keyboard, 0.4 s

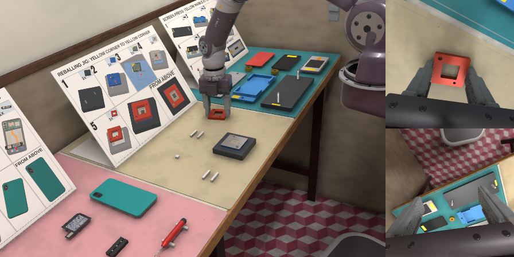R 413 298 1087, 0 100 0, -74 0 -68, 94. L 20 555 1027, 0 100 -1, 95 0 -31, 55. Base. Camera 570, -6 51 86, 99 11 0

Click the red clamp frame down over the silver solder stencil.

L> r3 w1 x10
